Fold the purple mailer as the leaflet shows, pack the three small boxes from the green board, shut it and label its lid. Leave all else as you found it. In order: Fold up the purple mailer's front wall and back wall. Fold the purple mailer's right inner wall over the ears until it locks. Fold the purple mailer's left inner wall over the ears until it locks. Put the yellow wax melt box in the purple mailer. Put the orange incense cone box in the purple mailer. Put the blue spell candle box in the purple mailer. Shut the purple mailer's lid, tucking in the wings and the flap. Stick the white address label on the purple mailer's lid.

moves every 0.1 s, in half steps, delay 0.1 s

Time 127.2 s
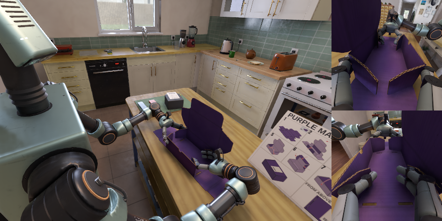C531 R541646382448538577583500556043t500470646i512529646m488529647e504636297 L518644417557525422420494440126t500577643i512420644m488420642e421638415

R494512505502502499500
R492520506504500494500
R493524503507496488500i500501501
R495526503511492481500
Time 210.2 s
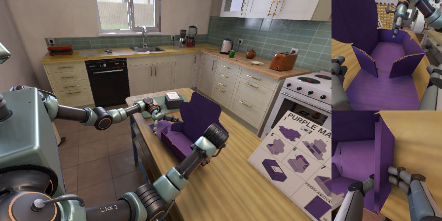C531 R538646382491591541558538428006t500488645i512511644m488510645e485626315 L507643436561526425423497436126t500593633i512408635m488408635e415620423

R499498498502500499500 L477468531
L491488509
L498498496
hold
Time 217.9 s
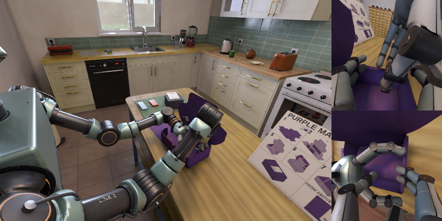C531 R534629389495591542558537427042t500470645i512528646m488529647e484619324 L536631384556521420421486441090t500554646i512448647m488446647e433622395

R503532496 Lm500489498
R503534496
R503538496
R502536499i500502501m500509503 Lm500491499
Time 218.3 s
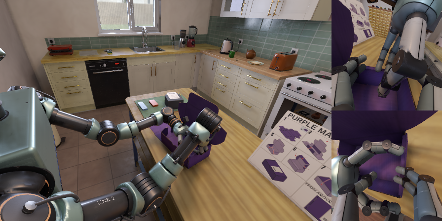C531 R534633388496591542559536428037t500470645i512526645m488521644e483621322 L536631384556521420421486441091t500554646i512448647m488444646e433622395

Ri500505502m500513504 Lm500492499
R499532503500500504500i500507502m500516504 Lm500493499
Ri500508503m500518505 Lm500494499
Ri500509503m500521505
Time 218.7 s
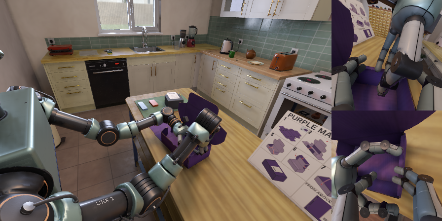C531 R534633388497591542559535427034t500470645i512524645m488519643e483621322 L536631384556521420421486441091t500554646i512448647m488444646e433621395

Ri500510503m500522505 Lm500495499
R501530502t500504500i500502502m500509505 Lt500496500i500504500m500501500
R500510504t500505500i500498501m500503503 Li500505500m500510501
R501488506m500501503 L501518502i500505500m500506501
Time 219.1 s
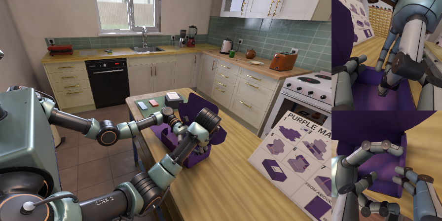C531 R534633388497591541559535427033t500472645i512524646m488519644e483621323 L536631384556521420421486441088t500552646i512449647m488445646e433621395

R501470506t500505500i500496501m500499502 L499504503496498511500t500498500i500505500m500506501
R502456499t500505500i500496500m500496500 L491484504i500504500m500505500
R499462494t500505500i500495500m500495500 L475466523499500507500t500498500m500505500
R497476495t500505500i500495500m500495500 L461452549503502501500t500497500
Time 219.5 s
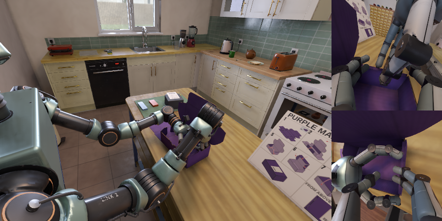C531 R535627389495591542558536427025t500478645i512521647m488519646e485619324 L536630386556522420422483440079t500550646i512455647m488453647e433622395

R496488500502498499500t500504500i500495500m500495500 L446470572512504492500t500496500
R495492504501492497500t500504500i500495500m500495500 L437492586519508484500t500498500i500503500m500502500
R495496504506476488500t500504500i500495500m500495500 L437506581519510484500t500488499i500511499m500510499
R495498504511456481500t500504500i500495500m500495500 L444506573515508489500t500497500i500503500m500503500
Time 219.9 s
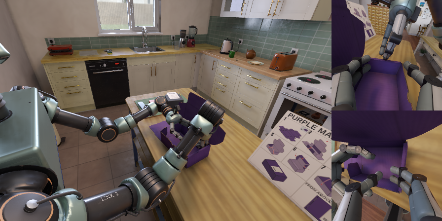C531 R535625389495591542562536430014t500483645i512515647m488513647e486617324 L525625402555527421419494442072t500546646i512457647m488456647e428623403

R497504504516436473500t500504500i500495500m500495500 L456504556509504496500t500501500i500497500m500498500
R500504504518424467500t500504500i500495500m500495500 L463502544507502501500
R500506504520418464500t500504500i500495500m500495500 L464502541505500502500
R500504504520414462500t500504500i500495500m500496500 L465502543504500503500
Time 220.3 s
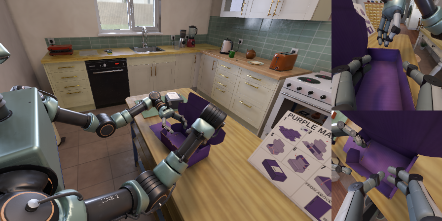C531 R534626391491587549592526471003t500488645i512509647m488507647e486619322 L516626414553531421417500444070t500544645i512457647m488457647e422623412

R499504507521414461500t500504500i500495500 L465504543504500503500
R499504507521416461500t500504500 L465502543504500503500
R499506507520416464500t500503499i500497499m500497499 L465502543504500503500
R499504507520414464500t500513494i500489495m500489495 L465502543504500503500
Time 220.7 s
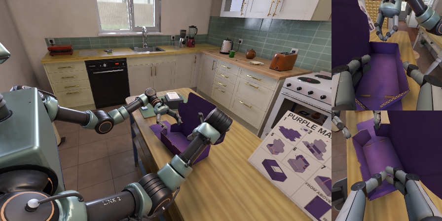C531 R534627392483582554595499532000t500493645i512504647m488504647e489619320 L509627423553534422417500444071t500545645i512457646m488456647e418622418

R499504507520416464500t500523486i500481489m500481489 L465502543504500503500
R497506512520422464500t500525484i500479488m500479488 L467506547505500502500
R480520532521440474500t500518489i500485492m500485492 L468522559504500503500
R463536553518464487500t500511494i500491496m500491496 L475540565
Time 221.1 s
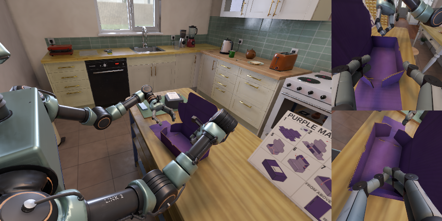C531 R534628395472580553558471576000t500498643i512500645m488500645e492614320 L502629433552537423417500444071t500545645i512457646m488456647e414620423

R456560561514484498500t500504497i500496498m500496498 L488554554503500501500
R459574557512494503500t500498500i500501500m500501500 L501562535
R469582541t500498500i500502500m500502500 L512558506505498502500
R483576524505502502500t500499500 L518542482505496502500
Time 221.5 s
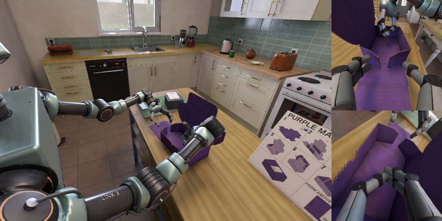C531 R525642408466575557548462579000t500495644i512502646m488502646e487616324 L501641444552538423417500444071t500545645i512456646m488456647e416611429

R490558507t500499500 L518524472
R496542500 L520510468
R499522498 L528502456497502499500
R499522494498500501500 L535500443
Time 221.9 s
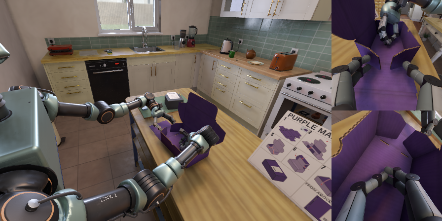C531 R524651411467574559549460578000t500494643i512503645m488502645e484619324 L505646438553539425418501443071t500545645i512456646m488456647e418613426

R500522496m500500501 L542500436497502499500
L543500437t500501500
L540500441
L535500448i500499500
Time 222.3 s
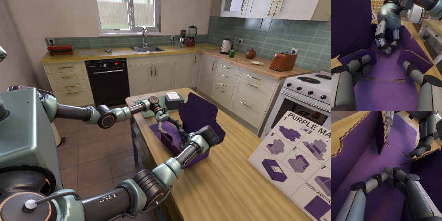C531 R524651411467574559549460578000t500494643i512503645m488503644e484619324 L513645426552538423417500444071t500544645i512457646m488456647e422616420

L522498467
hold
Rt500500501
Lt500501500
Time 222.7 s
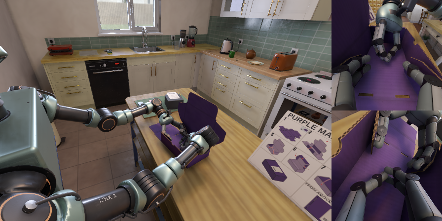C531 R524651410467574559549460577000t500494643i512503645m488503644e484619324 L517645421552538423417500444071t500545645i512457646m488456647e424617416

L497500504t500498500i500502500m500503500
L481500529t500488499i500509500m500509500
L462500556499498503500t500476496i500518498m500518498
L451496565495496509500t500473494i500521497m500521497
L450492557491490518500t500488497i500510498m500511498
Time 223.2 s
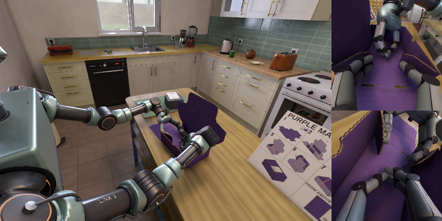C531 R524651410467574559549459577000t500495644i512503645m488503644e484619324 L513645426552538424417500444050t500532644i512466646m488465646e422616419

Ri500499500m500499502 L451488541484484532500t500504502i500498501m500498501
L449484529478478546500t500513504i500493502m500493502
L450480521474472552500t500519504i500486502m500486502
L453480522473470555500t500516502i500487501m500487501
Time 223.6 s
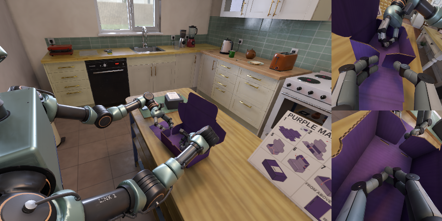C531 R524651410467574559549459577000t500495644i512503646m488503645e484619323 L502643436552541425427476436036t500526644i512472646m488472646e415618424

L456482528474470557500
L461484534474468557500t500505500
L469490541474466557500
L475494545476466556500
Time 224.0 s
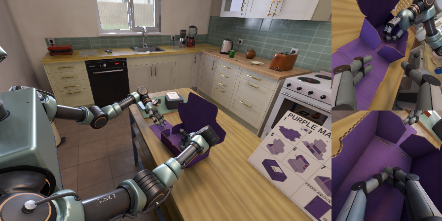C531 R524651410467574559549459577000t500494644i512503646m488503645e484619323 L493639442551548428459440431064t500541646i512460647m488460647e408621427

L479496554477464558500
L484498559478462557500
L488500563480462556500
L490502558483466552500
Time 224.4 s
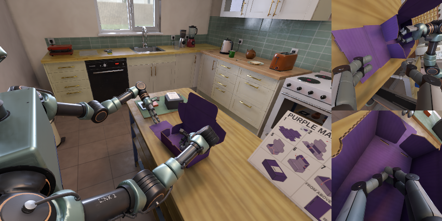C531 R524651410467574559549459577000t500494644i512503646m488503645e484619323 L488639453548556432505421439065t500542646i512460646m488460647e408614432

L495500536490478534500
hold
Rm500500501 L500500500
L500500500500500500500
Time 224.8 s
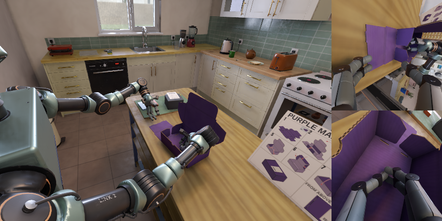C531 R524651410467574559549459577000t500494644i512503646m488502645e484619323 L486639461544561435534421449065t500542646i512460646m488459647e412605436

hold
hold
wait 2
L504500498
L505502497
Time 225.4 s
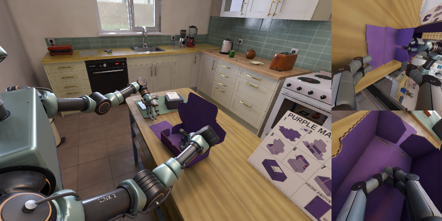C531 R524651410467574559549460577000t500494644i512503646m488503644e484619323 L486639461544561435534421449065t500542646i512460646m488459647e412605436

hold
hold
hold
L502512499
L504524500
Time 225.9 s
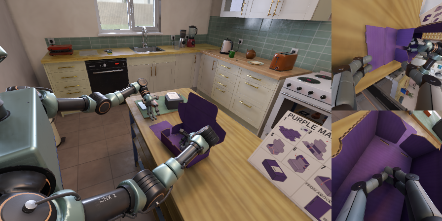C531 R524651410467574559549460577000t500494644i512503646m488503644e484619323 L486639461544561435534421449065t500542646i512460646m488459647e413605436

L506530499
Ri500499500 L505528497
L507518492
L509508487
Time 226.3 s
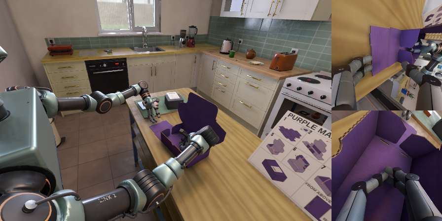C531 R524651410467574559549460577000t500494644i512503646m488503644e484619323 L487645461544561434534421449065t500542646i512460646m488459647e414603435

Rt500501500 L512502483
L510500484
L509492487494502496500
L507482488488502493500
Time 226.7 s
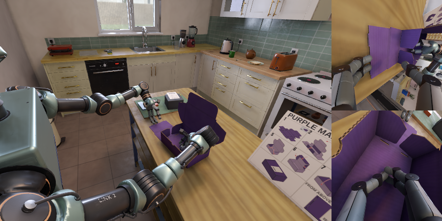C531 R524651410467574559549460577000t500495644i512503646m488503644e484619323 L489645459544562435535422448066t500542646i512460646m488457646e414605434

Rm500499502 L508470489484500490500m500504501
L508464489481500487500m500509500
L509458487477498484500m500512500
L511458481474498482500m500514500
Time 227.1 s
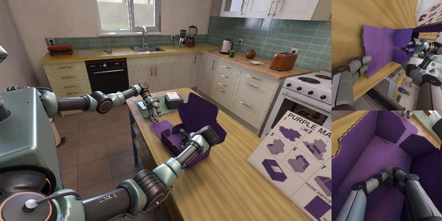C531 R524651410468574559549460577000t500495644i512503646m488502644e485619323 L489640458547554430530416455070t500542646i512459647m488450646e415602435

L515462475474498482500m500513500
L518466472476498483500m500513501
Rt500500499 L516480477483500488500i500497501m500511501
L507494488i500494501
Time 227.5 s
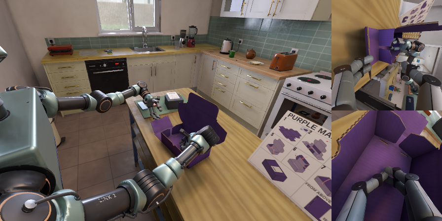C531 R525651410468574559549459577000t500494644i512503646m488502644e485619323 L491631455553536423520407470063t500542646i512464646m488460646e414603436

Li500492501
Li500491501m500505500
Rt500501500 Li500490501m500504500
L499502498i500489501m500503500
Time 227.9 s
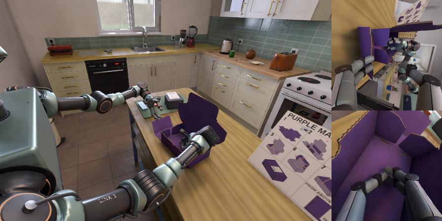C531 R525651410468574559549459577000t500494644i512502646m488502644e485619323 L492630454553533422518405473061t500542646i512465646m488462647e414603435

L488508512507498506500i500488500
L475516527516498515500i500488500m500503499
L475532527522500518500i500488500m500503499
L484546517526500518500i500500499m500500499
